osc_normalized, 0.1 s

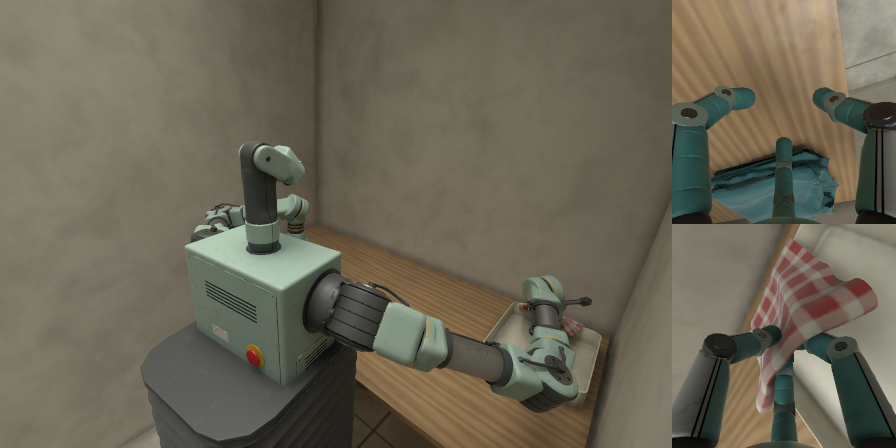R 683 -527 943, 75 -17 -64, -62 14 -77, 2, tips 0 -11 146, 5 5 143, -7 5 144. L 406 260 960, 0 0 -100, -100 0 0, 60, tips 0 38 147, 33 -19 146, -32 -19 146. Base. Camera -363 -441 1531, 77 53 -36, 57 -82 2

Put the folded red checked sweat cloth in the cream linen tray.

[-0.012, 0.002, -0.011, -0.001, 0.013, -0.001, 1.00, 0.000, 0.000, 0.000, 0.000, 0.000, 0.000, 0.000, 0.000, 0.000, 0.000, 0.000, 0.000, 0.000, 0.000, 0.000, 0.17, 0.000, 0.000, 0.000, 0.000, 0.000, 0.000, 0.000, 0.000, 0.000, 0.000, 0.000, 0.000]
